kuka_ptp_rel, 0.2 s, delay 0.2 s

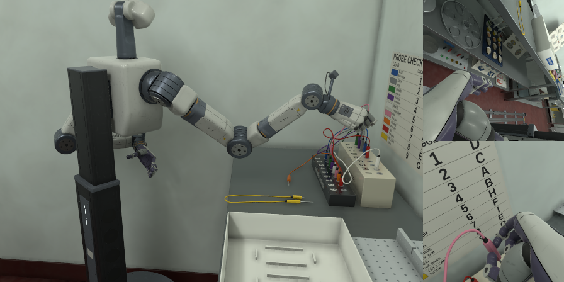R joints 46 19 50 92 -13 -70 49, 557 -709 258, 81 -10 -58, -11 -99 2, 2, tips 18 34 106, 19 57 108, 7 45 63, -10 43 56, -22 42 51. L joints -35 16 -11 125 79 -93 18, 98 27 15, -83 -56 -3, -51 73 46, 96, tips 15 12 123, 21 -106 124, 4 -106 125, -13 -107 122, -28 -104 102. Torso joints 770. Base. Camera -656 -1246 591, 64 70 -31, 74 -67 1

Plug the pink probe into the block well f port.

R: PTP_REL {A1 0.03, A2 0.01, A3 -0.03, A4 -0.63, A5 -0.10, A6 0.56, A7 0.19}
R: GRIP(0.0)
R: SET_thumb({thumb_x 0.2, thumb_y -1.0, thumb_z 1.4})
R: SET_index({index_x 0.5, index_y 1.0, index_z 1.1})
L: PTP_REL {A1 0.06, A2 -0.02, A3 -0.03, A4 -0.03, A5 -0.01, A6 -0.01, A7 0.04}
